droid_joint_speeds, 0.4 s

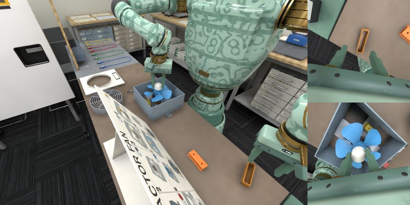R joints 94 31 -102 119 -129 95 23, 380 -94 115, 1 0 -100, 62 -79 0, 33. L joints 108 71 -123 113 -119 80 29, 407 372 89, 0 0 -100, 16 -99 0, 56. Torso joints 326. Base. Camera 759 293 491, -50 -55 -67, -74 68 -1

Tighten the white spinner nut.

[-0.30, 0.02, 0.33, -0.01, -0.30, 0.39, 1.98, 1.00, 0.00, 0.00, 0.00, 0.00, 0.00, 0.00, 0.00, 0.49, 0.000, 0.000, 0.000, 0.000]
